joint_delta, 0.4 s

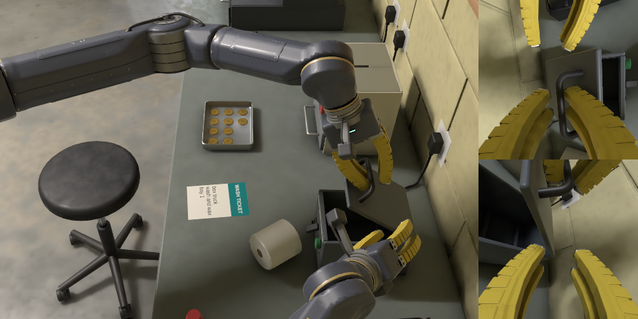R joints 68 15 -64 71 -126 38 -61, 839 73 177, 61 70 -38, 67 -20 71, 39. L joints 87 30 -74 73 -127 86 -80, 815 172 224, 43 -27 -86, -89 5 -46, 17. Camera 531 -499 982, 3 70 -72, 100 -5 0

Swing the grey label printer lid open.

R504508481512538484427499 L510487495470510514485498
